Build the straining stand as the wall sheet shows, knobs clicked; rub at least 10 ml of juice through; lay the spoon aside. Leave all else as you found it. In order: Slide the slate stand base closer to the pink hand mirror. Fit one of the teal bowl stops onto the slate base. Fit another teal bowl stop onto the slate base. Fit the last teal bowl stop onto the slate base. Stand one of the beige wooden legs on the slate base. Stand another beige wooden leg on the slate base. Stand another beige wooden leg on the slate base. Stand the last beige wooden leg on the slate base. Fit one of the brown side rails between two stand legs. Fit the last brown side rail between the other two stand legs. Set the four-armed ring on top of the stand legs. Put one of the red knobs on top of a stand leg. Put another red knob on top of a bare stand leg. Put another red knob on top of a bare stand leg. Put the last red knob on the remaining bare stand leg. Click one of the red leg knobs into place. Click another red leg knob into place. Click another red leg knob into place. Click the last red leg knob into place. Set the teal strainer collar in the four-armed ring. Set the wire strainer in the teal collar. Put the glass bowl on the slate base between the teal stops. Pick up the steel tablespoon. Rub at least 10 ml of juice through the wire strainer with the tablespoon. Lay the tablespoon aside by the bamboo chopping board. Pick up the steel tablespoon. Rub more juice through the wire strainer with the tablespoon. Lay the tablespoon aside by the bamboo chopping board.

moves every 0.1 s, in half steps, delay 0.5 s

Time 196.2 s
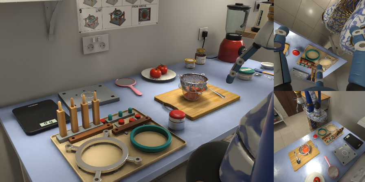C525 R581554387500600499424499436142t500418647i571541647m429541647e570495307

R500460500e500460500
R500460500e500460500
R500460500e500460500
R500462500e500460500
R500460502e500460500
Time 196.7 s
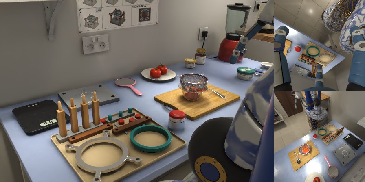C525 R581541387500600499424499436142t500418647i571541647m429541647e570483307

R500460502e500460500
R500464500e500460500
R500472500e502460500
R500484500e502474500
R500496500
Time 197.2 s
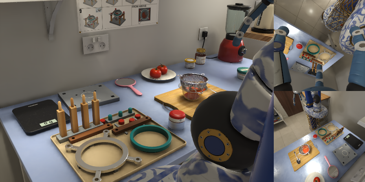C525 R581530387500600499424499436142t500418647i571541647m429541647e570472307

hold
hold
hold
B501499500
B505496500
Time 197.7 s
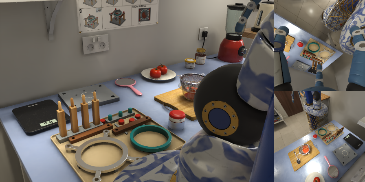C525 R581523387500600499424499436142t500418647i571541647m429541647e570462307

B513490500
B522482500
B529475500
B536470501
B541466501
B544464500
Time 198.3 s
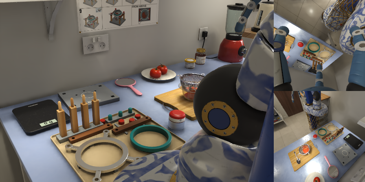C525 R581523388500600499424499436142t500418647i571541647m429541647e570462308

B546462500
B547462500
B545463501
B542465501
B537469500
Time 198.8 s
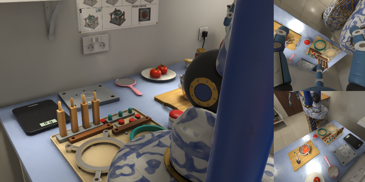C525 R581523410500600499424499435142t500418647i571541647m429541647e570462331

B531474500
B524480500
B516487500
hold
hold
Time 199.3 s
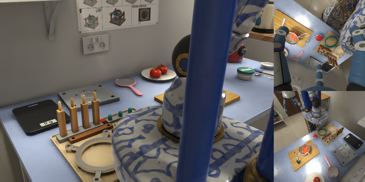C525 R580523443500600499424499435142t500418647i571541647m429541647e569462363

hold
hold
hold
hold
E501500
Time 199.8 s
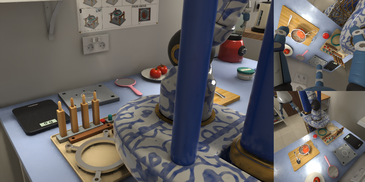C525 R580523458500600499424499435142t500418647i571541647m429541647e569462378

E514502
E541507
E574513
E599517
E608519
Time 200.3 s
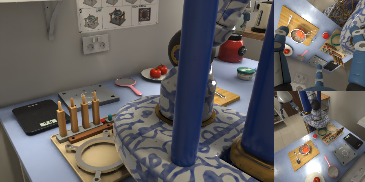C525 R580523457500600499424499435142t500418647i571541647m429541647e569462377

E597517
E569512
hold
hold
hold
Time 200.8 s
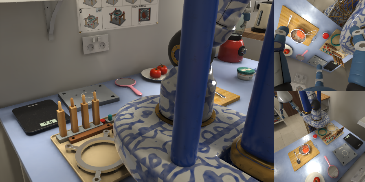C525 R580523457500600499424499435142t500418647i571541647m429541647e569462377

hold
hold
hold
hold
hold
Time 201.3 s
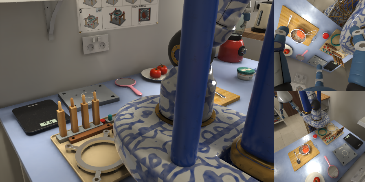C525 R580523457500600499424499435142t500418647i571541647m429541647e569462377

R493496505502500496500
R485492512504502493500
R475490519506504488500e469486504
R466490528508506484500e454482506
R453492535510506480500e447480511
R443498541511504479500e442478518
R433508544513504479500e436478524
R424522549512502481500e434482534
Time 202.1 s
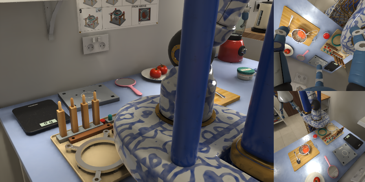C525 R578522459503600500423502436142t500418647i571541647m429541647e568461378

R416540551509502482500e434484545
R412558550507500486500e437488553
R409578543505498491500e442492561
R407594534e450498567
R406606522501498503500
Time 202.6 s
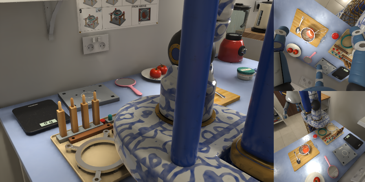C525 R566521469522597509423523441142t500418647i571541647m429541647e553456382

R407612507497498510500
R407612493495498515500e482510571
R411606482493500519500e496512570
R414598470493502523500e505514565
R418582463492502525500e510514556
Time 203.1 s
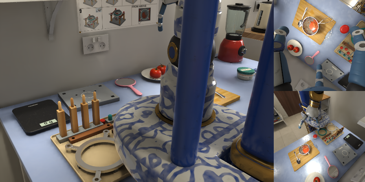C525 R542539482534593513426535442142t500418647i571541647m429541647e536453399

R423564461492504525500e515516550
R433548464490504524500e518514540
R445534468492504521500e518512531
R457522474494504517500e517510524
R471514481495502513500e514506516
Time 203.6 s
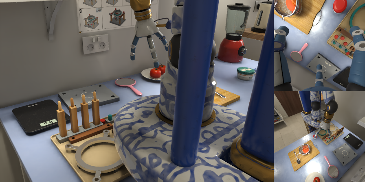C525 R517569479522597508423523441142t500418647i571541647m429541647e532456419

R485506490498502508500e509504509
R495502497
R498500499
hold
hold
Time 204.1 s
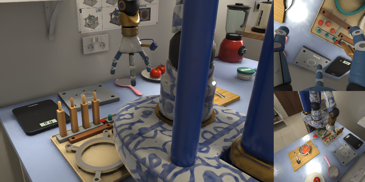C525 R499582470504600501418504443142t500418647i571541647m429541647e536460430

Rt500491495i497498499m503498499
Rt500478487
Rt500472481i496498500m504497500
Ri493496500m507496500
Ri493496500m507496500
Rt500498497
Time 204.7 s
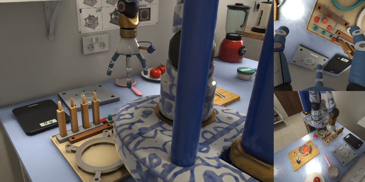C525 R497583469500600500417500444142t500418647i571541647m429541647e537460431

Ri498499500m502499500
hold
hold
R492524516500506500500
R483552534500512500500
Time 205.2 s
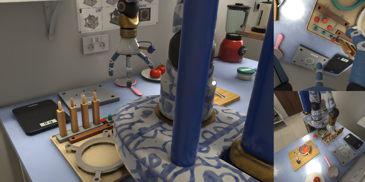C525 R497583469500600500417500444142t500389627i562536647m438535647e537460431

R477570546499518502500
R472578551500520500500
R466578554500522500500
R457574559502524501500
R445562560502532501500
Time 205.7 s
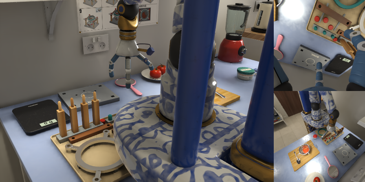C525 R496586471500600500415500447142t500389626i560535646m440534646e536462434

R433548558502540501500
R420534556502544501500
R414524555502546501500
R410518553502548501500
R409514552502546501500
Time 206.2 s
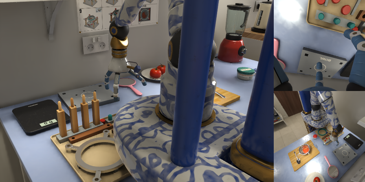C525 R486607486500600499406500466142t500389626i560535646m440534646e527478455

R405512546502538501500
R403510541502528501500
R403506536502520501500
R406502531502516501500
R420500525501512503500
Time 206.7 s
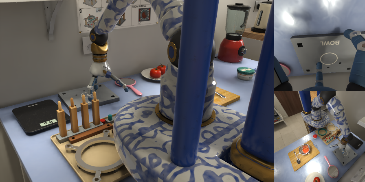C525 R464616501500600499400501508142t500389626i560535646m440534646e510494464

R442500518501510503500
R469500509
R489498504
R499498502
hold
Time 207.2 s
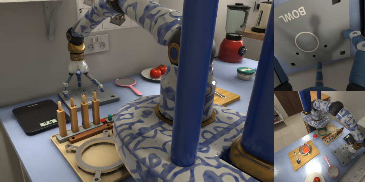C525 R438618512501600499405501530142t500389626i560535646m440534646e492514465

R499502502
R491510504
R485522508501500498500
R488532505
R499534502
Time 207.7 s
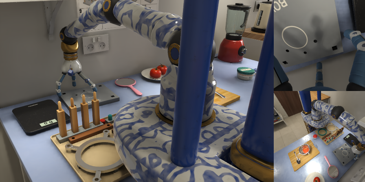C525 R433618514500600499406500533142t500389626i560535646m440534646e487522464

R520520497
R537506494502502501500
R546498489499504502500
R551498488498504499500i497496501
R556498488498504499500i492488503m505488502
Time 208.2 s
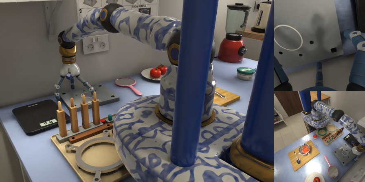C525 R430623515501600499406501533142t500389626i560535646m440534646e485529463

R560498488498506499500i487481504m509476504
R566498489499506497500
R564500488499506497500e535462506
R564500488e538466508
R564500490498506499500
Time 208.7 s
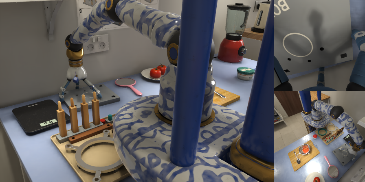C525 R439625513500600500406500535142t500389626i567545644m435548643e490521465

R566500489499508497500
R564500488
R563500487498506499500
R559500490498506499500
R544500493497506496500
